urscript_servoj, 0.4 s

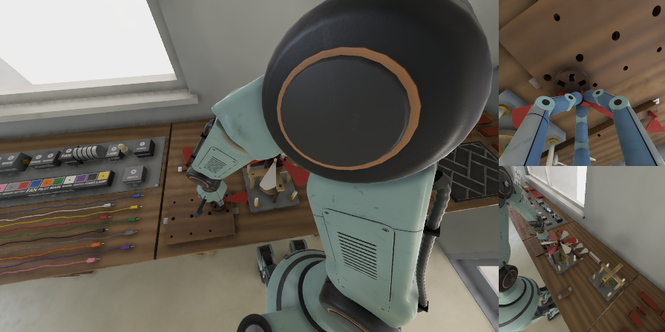R joints -45 19 125 -19 22 30, 281 298 68, 10 9 -99, 85 50 14, 5, tips 0 -8 145, 11 6 147, -10 5 147. Torso joints 239. Base. Camera 41 200 671, 51 -7 -86, -15 -99 0
servoj([-0.7774, 0.3366, 2.1833, -0.3258, 0.3809, 0.5262])
rq_move(245)
set_thumb([0.000, -0.008, 0.145])
set_index([0.011, 0.006, 0.147])
set_middle([-0.010, 0.005, 0.147])
set_torso([0.239])
set_base([0.000, 0.000, 0.0000])

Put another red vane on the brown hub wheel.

servoj([-0.7823, 0.3427, 2.0726, -0.2186, 0.5805, 0.4452])
rq_move(238)
set_thumb([0.000, -0.010, 0.145])
set_index([0.012, 0.007, 0.146])
set_middle([-0.011, 0.006, 0.147])
